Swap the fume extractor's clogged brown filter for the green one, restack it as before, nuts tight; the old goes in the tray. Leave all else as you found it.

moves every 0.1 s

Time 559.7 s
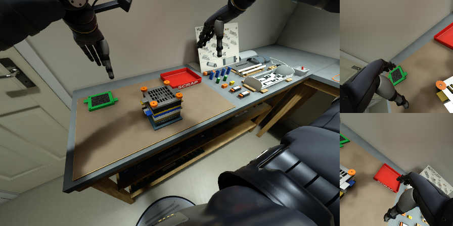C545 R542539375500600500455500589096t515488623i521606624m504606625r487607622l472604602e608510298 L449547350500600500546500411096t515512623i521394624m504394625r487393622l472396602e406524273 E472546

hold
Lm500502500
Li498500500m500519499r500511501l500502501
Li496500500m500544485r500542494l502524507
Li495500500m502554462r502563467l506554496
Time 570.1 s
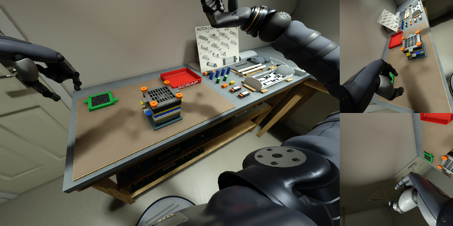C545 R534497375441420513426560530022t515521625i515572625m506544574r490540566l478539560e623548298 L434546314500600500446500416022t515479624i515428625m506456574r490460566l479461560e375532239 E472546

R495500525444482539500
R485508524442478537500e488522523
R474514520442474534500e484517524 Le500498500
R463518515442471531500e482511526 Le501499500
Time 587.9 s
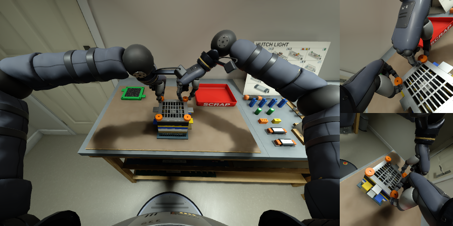C547 R520581344500600499403500477010t517529625i515564625m506545563r490542556l478541551e604553305 L493581345501600500488500401010t514470624i515436625m506455563r490458557l478458551e407538308 E500548

R499500500500447500500t499509497 L500500500500447501500r500499499
R499500500500447500500t498511497i501491498r500501500 L501500499500447501500e548475511
R499501500501447500500t498512496i502490497e455489518 L501500499499447500500e550457501
R499501499501447500500t498513497i502489497e457473513 L500500499499448501500r500499499e552452494
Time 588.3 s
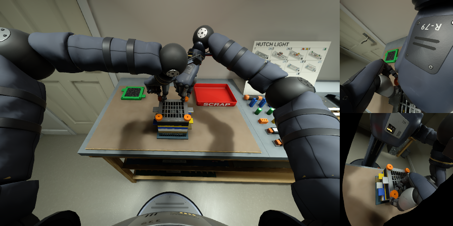C547 R520581344499600499449499414010t517529624i515563625m506545563r490543556l478542551e585553314 L493581345501600500563500422010t514470624i515436625m506455563r490458556l478458551e427526312 E500548

R498500499501461499500t499506499i501495499e469471507 L500499499500461501500t502494498i501506498e540466492
R498500500500483499500t500500501i500501500 L500499499500482500500t500501500i500501500r500501500
R499500500500496499500t500499500i500502500e496492500 Lt500502500i500499500r500501500
Rt499498499i499504500 L500499499499499500500t500503500i500498500
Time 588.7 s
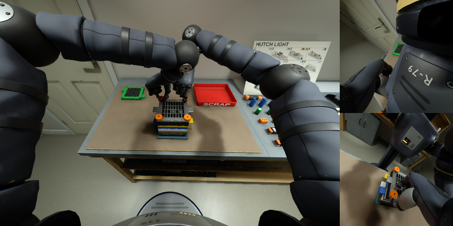C547 R520581344499600499472499404013t518527625i516564625m506545563r490543556l478542551e577545316 L493581345500600501580500441012t513472624i515435626m506455563r490458556l478458551e437517310 E500548

R500500499501500499500t499497499i499504500 Lt500504500i500497500
Rt499495499i500506500m500499503r500499502l500499501 Lt501506500i500493500m500501503r500501502l500501502
Rt499496500i500505500m500499506r500498504l500499503 Li500495500m500501506r500501506l500501503
Rt499497500m500499507r500499503l500499503 Lm500500506r500501505l500501503
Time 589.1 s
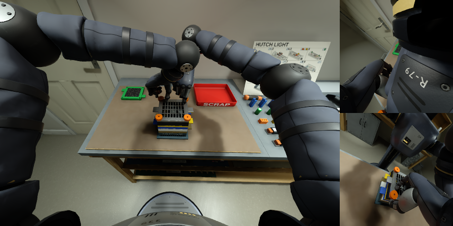C547 R520581344500600499472499404021t516522624i515571625m506544568r490541559l478540553e577545316 L493581345500600500581500441021t514478624i515428626m506456567r490459560l478459554e438517310 E500548

Rt499499500m500500506r500499507l501499506 Lm500500506l501501505
Rm500500505r500499505 Lm500500505r500500502
R500499500500515500500t499500500m500500502r500499505l501499504e513496496 L500500500500515500500m500501504r500500502l501501504
R500500500500537500500m500500502r500500502 L500500500500537500500m500500502r500500502l500500502
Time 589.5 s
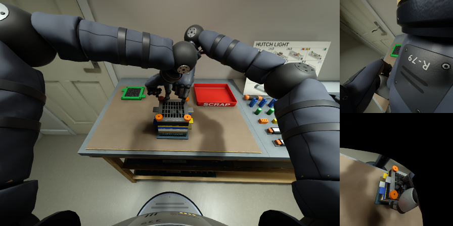C547 R520581344500600500456500410022t515521624i515572625m506544573r490540565l479539559e579544315 L494581345500600500570500428021t514479624i515428626m506457573r490459563l479461558e436517310 E500548

R501500500500550500500 L499499500500550500500m500500502r500500502l500500501e456501491
R501499499500554500500 L500499499500554500500r500500502l500500501
R501499500500555500500 L500500499500555499500r500500502e449512487
R500499500500556501500 L499500500500555499500
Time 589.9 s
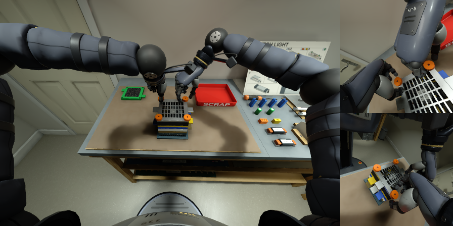C547 R520581344501600499405501470022t515521624i515572625m506544574r490540566l479539559e599543307 L493581345500600499495499400021t514479624i515428626m507457574r490460566l479461560e416520306 E500548

R499499500500553501500 L499500500500552500500
R500499499500549501500e527481476 L499500500500548499500
R500499499501546501500 L500500500500545499500
R500499499501543501500 L500500500500543499500
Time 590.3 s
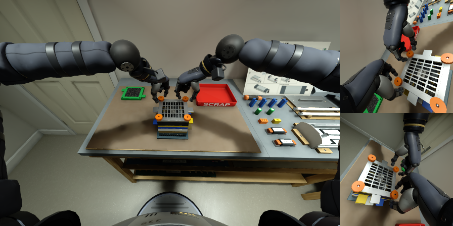C547 R520581344500600500409500541022t515521624i515572625m506544574r490540566l479539559e611536297 L494581345499600500430499428021t514479624i515428626m507457574r490460566l479461560e401530302 E500548

R500500500500541501500e500472489 L500500501500542499500
R500500500499541500500 L499500501500541499500
R499500500499542500500 L499500501500541500500
R499500500500543500500e483487508 L500501500500543500500
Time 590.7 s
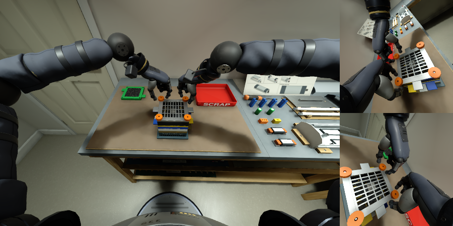C547 R520581344500600500450500587022t515521624i515572625m506544574r490540566l479539559e609524295 L493580345500600500402500482021t514479624i515428626m507457574r490460566l479461560e400540304 E500548

R500500500500547500500e476494516 L500501500500547500500
R500500500500552500500 L500500500500552500500
R499500501500555500500 L501500500500555500500
R499500501500555500500t500503500i500498500e449483517 L500500500500555500500t501497500i500504500
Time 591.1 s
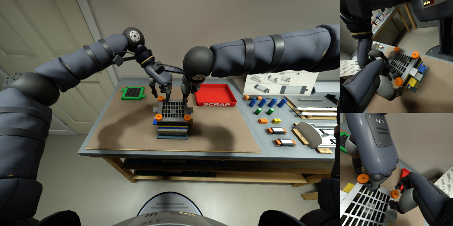C547 R520581344499600500526500597021t515521624i515572625m506544574r490540566l479539559e594519302 L493581345500600499418501557021t514479624i515428626m507457574r490460566l479461560e413548313 E500548

R500500500499555500500t500511500i500489500 L500500500501555500500t500489500i500512500
R500500499499553499500t500511500 L501500500501552501500t501496500i501505499m500500499e551496513
R500500498499534499500t500504499i500496499 L501500500500534501500i500503499m499500500
R499500498499513500500t501505498i502493497m500500497r500500498l500501498 L500500500500513501500t499499499i500504499
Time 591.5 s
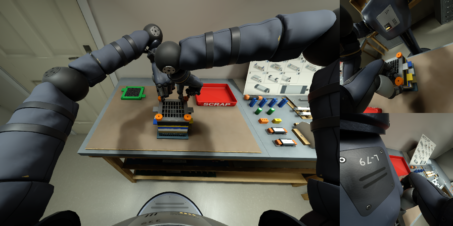C547 R520580344500600501576500565011t515529624i515566625m506544574r490540566l479539559e576516307 L494580345501600499466502594013t516474624i515434625m506457574r490459566l479461560e432547318 E500548

R499500498t501510497i502488496r500500497l500500497 Lt500492498i501510498m500500499r500500499l500500499
Rm500500497r500500497l501500497 Li501510498m500500497r500500497l500500497
Rt501510498i502487497m500500497r500500497l501501498 Lt500494499i501508498l501500497
Rt501510497m500500497r500500497l501501498 Lm500500497r500500497
